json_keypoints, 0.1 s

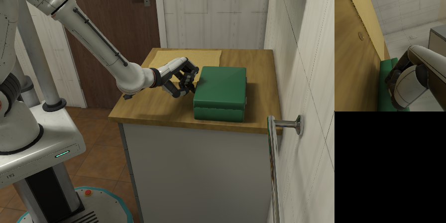R 217 616 43, 31 64 -70, -63 69 35, 0, tips 30 63 114, 25 69 177, 9 62 105, -14 57 94, -32 55 84. Camera 995 73 620, -72 39 -57, 53 85 -9
{"arm": {"points": [180.0, 538.9, 127.3, 223.5, 608.9, 39.5, 210.8, 622.7, 46.5], "thumb": [29.8, 63.2, 114.1], "index": [24.6, 68.5, 177.1], "middle": [8.7, 61.7, 105.3], "ring": [-14.2, 56.7, 94.0], "little": [-31.6, 55.4, 84.4]}}

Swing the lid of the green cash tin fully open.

{"arm": {"points": [180.7, 539.4, 144.6, 224.3, 609.3, 56.8, 211.6, 623.1, 63.8], "thumb": [29.8, 63.1, 114.1], "index": [24.7, 68.4, 177.1], "middle": [8.4, 62.1, 105.9], "ring": [-14.2, 56.7, 93.9], "little": [-31.6, 55.4, 84.3]}}
